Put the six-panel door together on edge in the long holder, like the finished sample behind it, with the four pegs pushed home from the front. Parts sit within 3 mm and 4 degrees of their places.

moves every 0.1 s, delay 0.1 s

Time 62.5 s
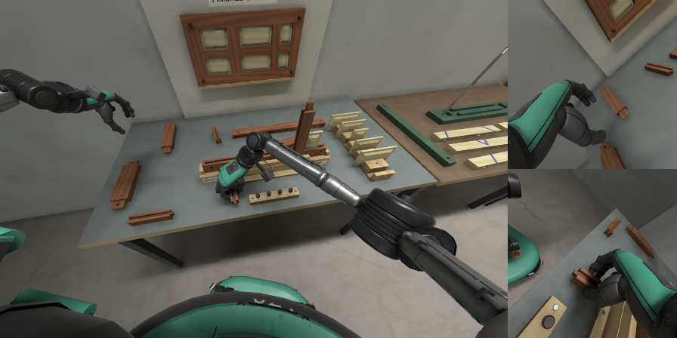C551 R478628323500600501407501464020t517533625i523569625m504568623r490540566l478539560e557574276 L392582360500598517501517402056t515489625i523418625m506418625r490460566l479461560e371530246 E510546

R529468500499517500500
R532472501499519500500
R532475501499519500500
R533478501499519500500
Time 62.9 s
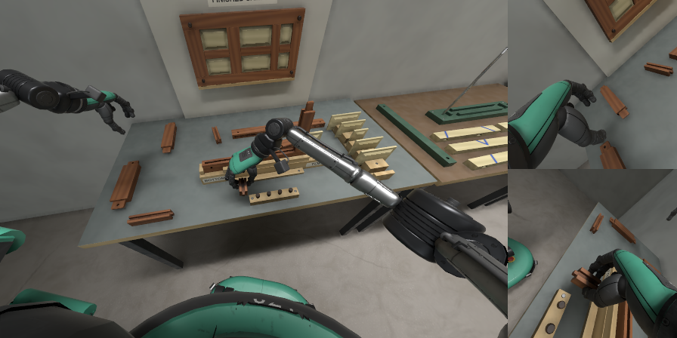C551 R489614324500600501401501487020t517533625i523569625m504568623r490540566l478539560e573573273 L391582360500598517501517402056t515489625i523418625m506418625r490460566l479461560e371530246 E510546

R533480502499518500500
R534482502499518500500
R534483502499519500500
R534485502500519500500
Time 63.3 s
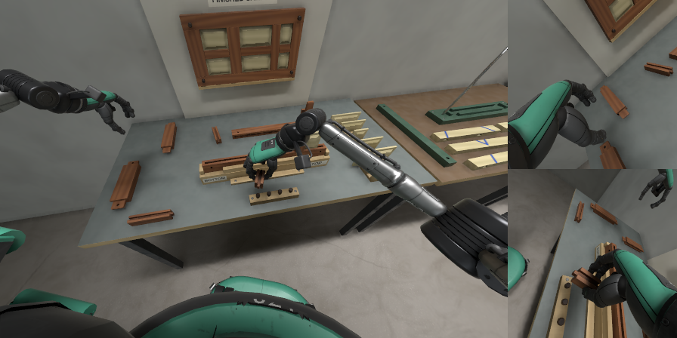C551 R504605324500600500401500515020t517533625i523569625m504568623r490540566l478539560e587572267 L391582360500598517501517402056t515489625i523418625m506418625r490460566l479461560e371530246 E510546

R534486502500519500500
R535487502499519499500
R535487502499518499500
R535488502499518500500
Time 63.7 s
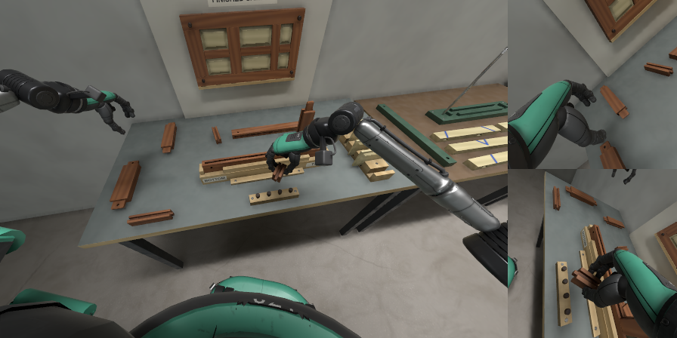C551 R519599325500600500410500543020t517533625i523569625m504568623r490540566l478539560e598569259 L391582360500598517501517402056t515489625i523418625m506418625r490460566l479461560e371530246 E510546

R535488503500519500500
R535488504500519500500
R535488505499519500500
R534489507499519500500e514487488
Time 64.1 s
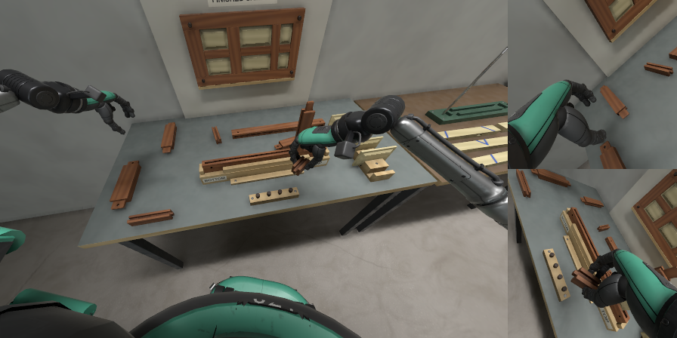C551 R532594326500600499423501564020t517533625i523569625m504568623r490540566l478539560e607566252 L391582360500598517501517402056t515489625i523418625m506418625r490460566l479461560e371530246 E510546

R533489510499518499500
R533489516500518499500
R532489522500519500500
R528490532500518500500
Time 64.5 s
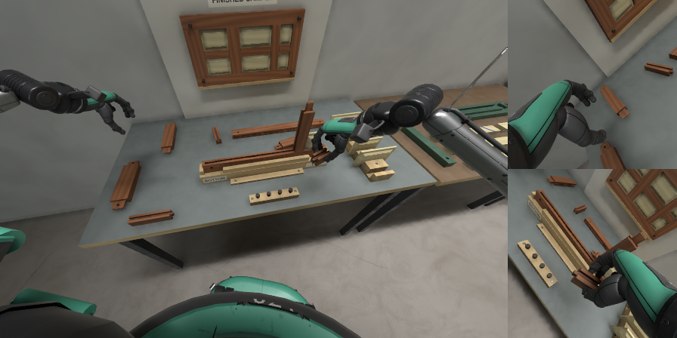C551 R549589332500600498447501585020t517533625i523569625m504568623r490540566l478539560e611561248 L391582361500598517501517402056t515489625i523418625m506418625r490460566l479461560e371530246 E510546

R522492542500515500500
R514495550500512500500
R506498553500509499500
R497499549500506499500
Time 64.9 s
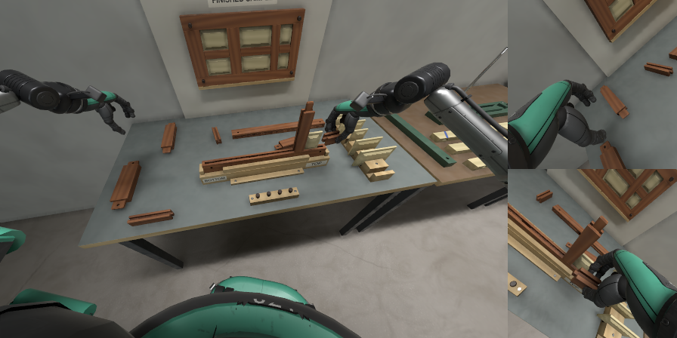C551 R559586349499600498468502595020t517533625i523569625m504568623r490540566l478539560e606560256 L391582361500598517501517402056t515489625i523418625m506418625r490460566l479461560e371530246 E510546

R492500540501505499500
R492506523
R494510508
R497508500
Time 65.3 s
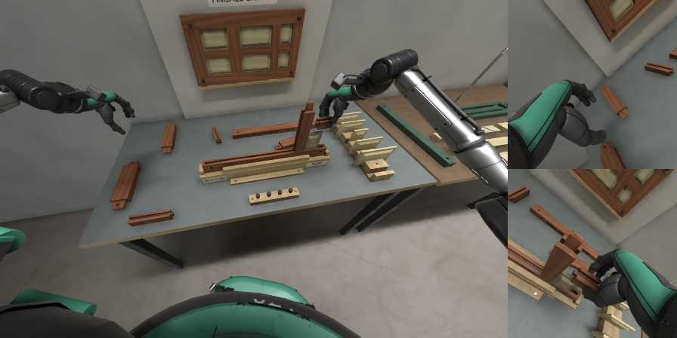C551 R558587365499600497476502597020t517533625i523569625m504568623r490540566l478539560e596559268 L392582360500598517501517402056t515489625i523418625m506418625r490460566l479461560e371530246 E510546

hold
hold
R500500500
R500500500
R498501500499500501500
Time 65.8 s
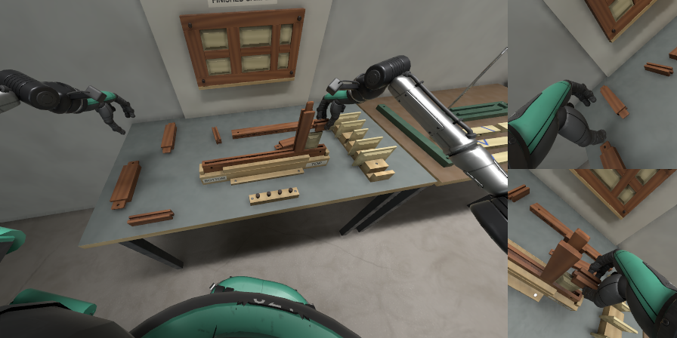C551 R557589365500600498476502597020t517533625i523569625m504568623r490540566l478539560e596560268 L391582361500598517501517402056t515489625i523418625m506418625r490460566l479461560e371530246 E510546

R497502501499501501500
R496503502499501501500
R496503502
R497502501
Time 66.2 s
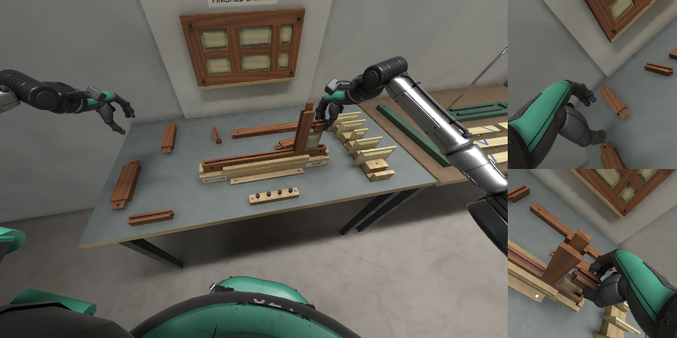C551 R556590366499600497476502597020t517533625i523569625m504568623r490540566l478539560e595560269 L391582361500598517501517402056t515489625i523418625m506418625r490460566l479461560e371530246 E510546

R499502500
R500504499
R501507499
R501509500
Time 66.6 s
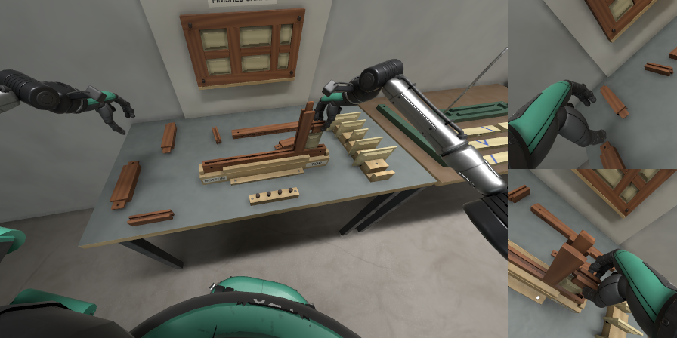C551 R555591366498600497476503597020t517533625i523569625m504568623r490540566l478539560e594561269 L391582361500598517501517402056t515489625i523418625m506418625r490460566l479461560e371530246 E510546

R500509500
R500505500
hold
R500500500
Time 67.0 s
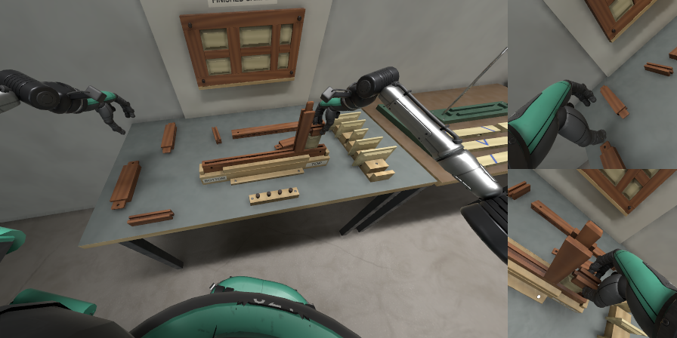C551 R555595366498600497476503597020t517533625i523569625m504568623r490540566l478539560e594562268 L391582361500598517501517402056t515489625i523418625m506418625r490460566l479461560e371530246 E510546

hold
hold
R498499499
R496499499
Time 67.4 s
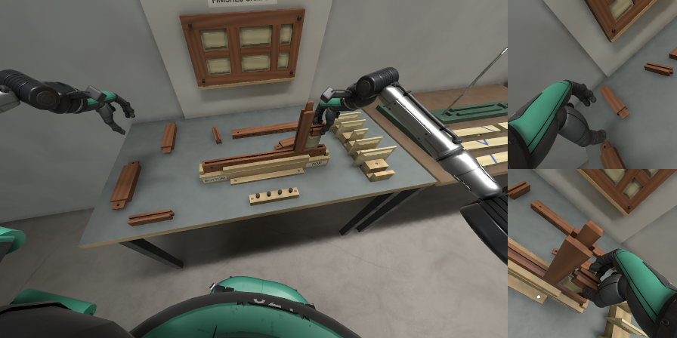C551 R555595366498600497477503597020t517533625i523569625m504568623r490540566l478539560e594562268 L391582361500598517501517402056t515489625i523418625m506418625r490460566l479461560e371530246 E510546

R495500499
R495500499
R496499499
R496499499
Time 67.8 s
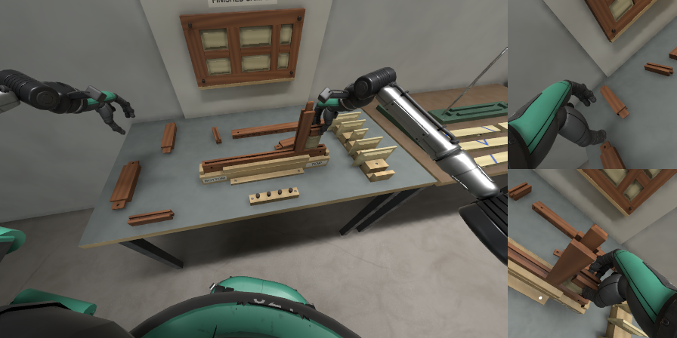C551 R553595366498600497477503597020t517533625i523569625m504568623r490540566l478539560e594562268 L391582361500598517501517402056t515489625i523418625m506418625r490460566l479461560e371530246 E510546

R497500499
R498501499
R500501500
hold
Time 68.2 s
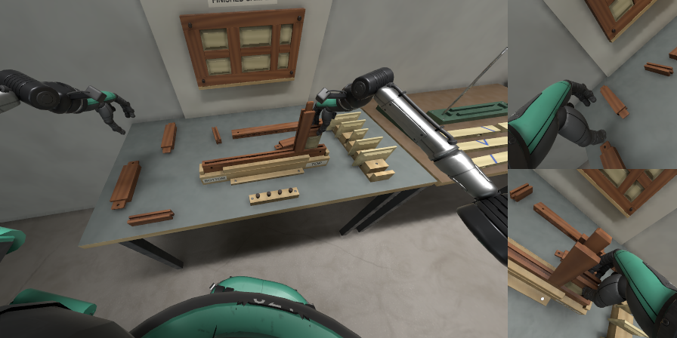C551 R552595365498600497477503597020t517533625i523569625m504568623r490540566l478539560e593562269 L391582361500598517501517402056t515489625i523418625m506418625r490460566l479461560e371530246 E510546

hold
Rt500518494i499491498m500492497
Rt500506498i500497499m500497499
Rt500499500i500501500m500501500
Rt500499500i500501500m500501500
Rt500499500i500502500m500502500
Rt500498500i500502500m500502500
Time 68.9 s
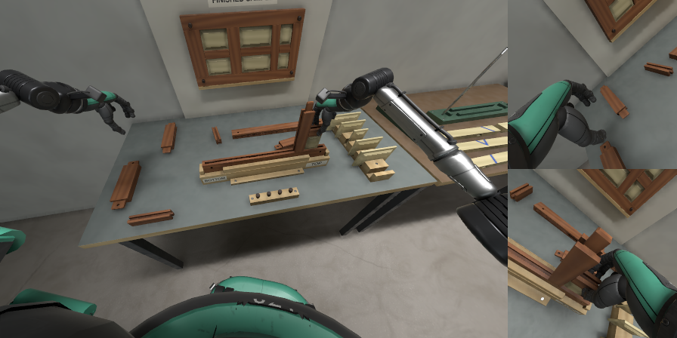C551 R552595365498600497476503597024t517531625i523570625m504569623r490540566l478539560e593562269 L391582361500598517501517402056t515489625i523418625m506418625r490460566l479461560e371530246 E510546

Rt499493499i500506500m500506500
Rt499488499i500507500m501508501
Rt498490500i500504501m502506502
Ri500500501m502502501
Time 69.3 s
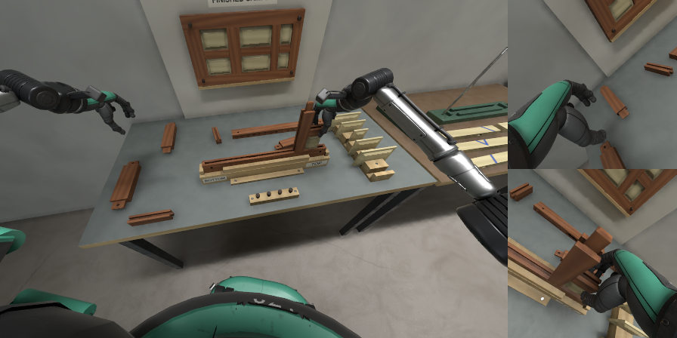C551 R552595365498600497476503597040t516522624i523577625m504577624r490540566l478539560e593562269 L391582361500598517501517402056t515489625i523418625m506418625r490460566l479461560e371530246 E510546

Ri500498500m502499500
Rm501497500
R499500501
hold
R500499501
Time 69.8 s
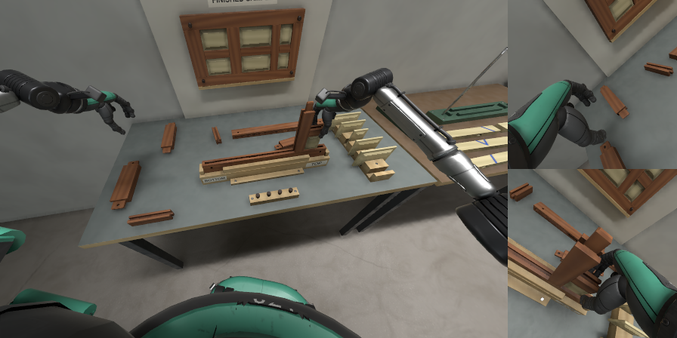C551 R552595366498600497477503597043t515518625i523575625m506575625r490540566l478539560e593562269 L391582361500598517501517402056t515489625i523418625m506418625r490460566l479461560e371530246 E510546

R500499501
R500499501
R501494501
R503486500
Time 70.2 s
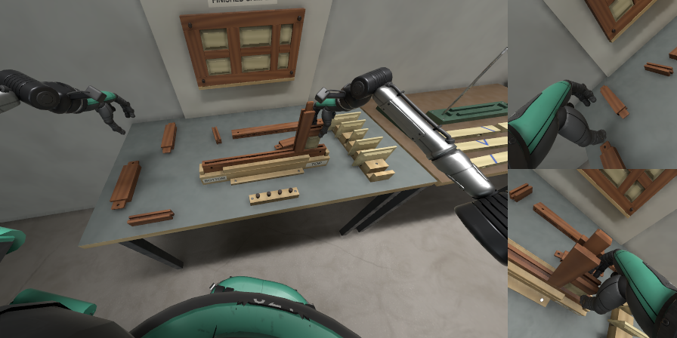C551 R552595366498600497476503597042t515518625i523575625m506575625r490540566l478539560e593562269 L391582361500598517501517402056t515489625i523418625m506418625r490460566l479461560e371530246 E510546

R510477499501500500500
R520473497502499501500e514488495
R535482495504497501500
R548495493507495501500
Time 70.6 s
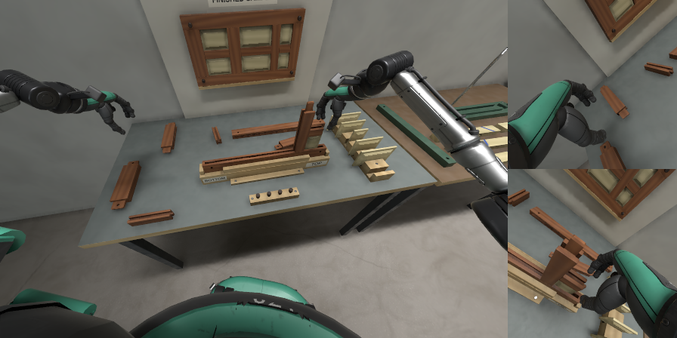C551 R556586366498600498476501597042t515518625i523575625m506575625r490540566l478539560e596559268 L392582360500598517501517402056t515489625i523418625m506418625r490460566l479461560e371530246 E510546

R554503491508495502500
R554504491508495502500
R550505492507496501500
R545504493506496501500
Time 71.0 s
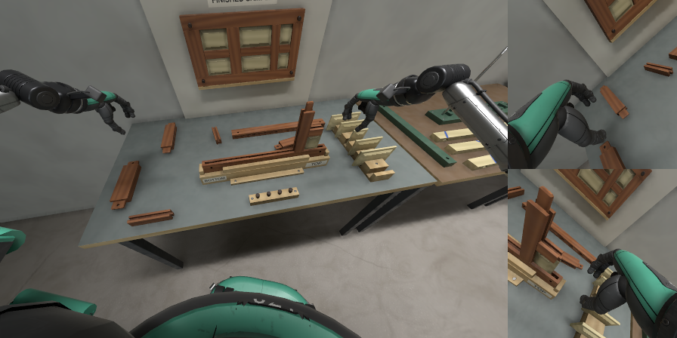C551 R581586363495599510468489594042t515518625i523575625m506575625r490540566l478539560e606560257 L391582361500598517501517402056t515489625i523418625m506418625r490460566l479461560e371530246 E510546

R532503495504497501500
R520502497503499501500
R509501498
R503500499
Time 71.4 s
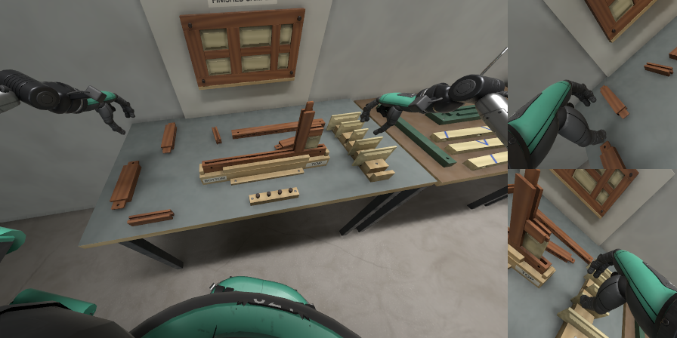C551 R593587361494598516466482592042t515518625i523575625m506575625r490540566l478539560e610560250 L391582361500598517501517402056t515489625i523418625m506418625r490460566l479461560e371530246 E510546

hold
hold
hold
B502498506
B505494516
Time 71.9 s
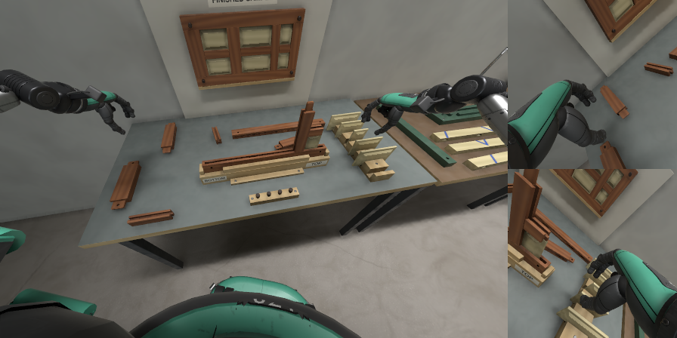C551 R593587361494598516466483592042t515518625i523575625m506575625r490540566l478539560e611560250 L392582361500598517501517402056t515489625i523418625m506418625r490460566l479461560e371530246 E510546

B508490528
B512486539
B515483549
B518480558
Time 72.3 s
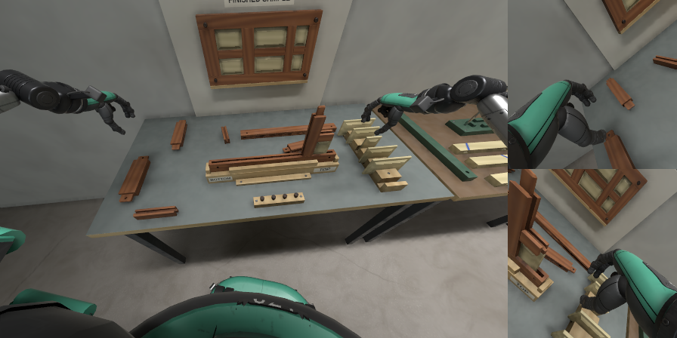C551 R593587361494598516466482592042t515518625i523575625m506575625r490540566l478539560e611560250 L392582361500598517501517402056t515489625i523418625m506418625r490460566l479461560e371530246 E510546

B520478565
B522476571
B524475575
B524474578
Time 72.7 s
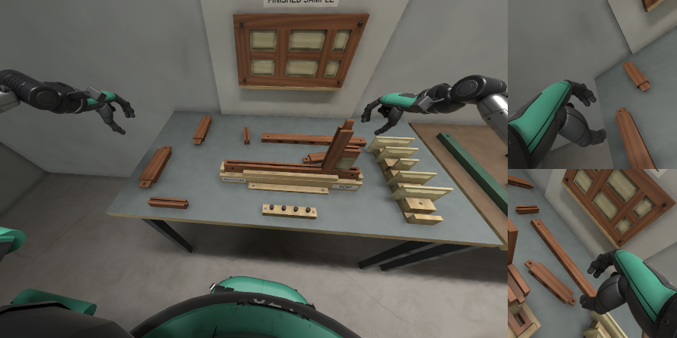C551 R593587361494598516466483592042t515518625i523575625m506575625r490540566l478539560e611560250 L391582361500598517501517402056t515489625i523418625m506418625r490460566l479461560e371530246 E510546

B524473578
B524474576
B523475573
B521477568
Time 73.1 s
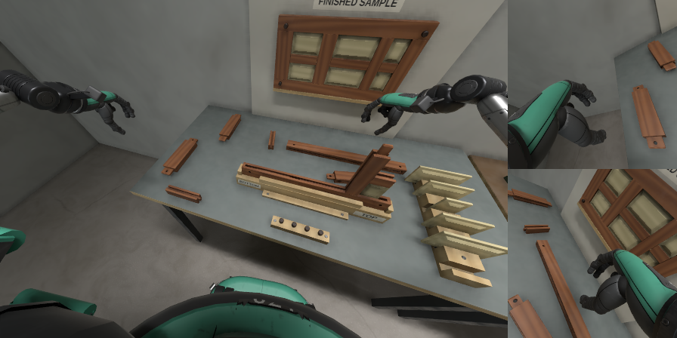C551 R593587361494598516466483592042t515518625i523575625m506575625r490540566l478539560e610560246 L391582361500598517501517402056t515489625i523418625m506418625r490460566l479461560e370530249 E510546

B519479562
B517482554
B514485545
B510488534
